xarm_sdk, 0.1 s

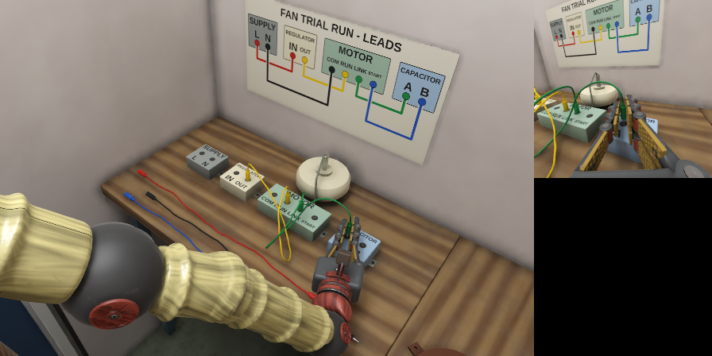R 828 -122 903, 87 49 -7, 49 -87 1, 10. Base. Camera 264 -442 1597, 52 54 -66, 73 -69 1
arm.set_servo_cartesian([828.3, -121.6, 903.0, 174.9, -85.8, 34.2])
arm.set_gripper_position(67)
base.move(0.0, 0.0, 0.0)

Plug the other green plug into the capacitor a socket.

arm.set_servo_cartesian([827.3, -121.2, 897.2, 175.3, -85.8, 33.8])
arm.set_gripper_position(2)
